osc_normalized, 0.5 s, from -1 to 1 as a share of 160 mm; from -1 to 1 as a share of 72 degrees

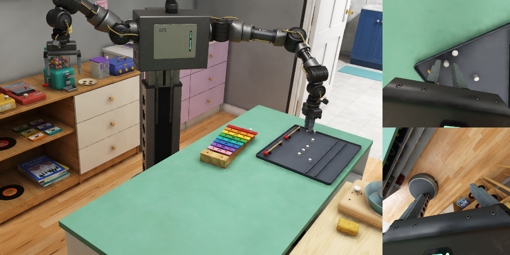R 350 -528 1147, 0 0 -100, 0 -100 0, 110. L 431 636 813, 0 0 -100, 100 -3 0, 28. Base. Camera 1994 -528 1688, -85 29 -44, 30 95 5

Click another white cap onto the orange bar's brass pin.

[0.000, 0.000, 0.000, 0.000, 0.000, 0.000, -1.00, 0.002, 0.000, -0.053, 0.000, 0.000, 0.000, 0.50, 0.000, 0.000, 0.000]
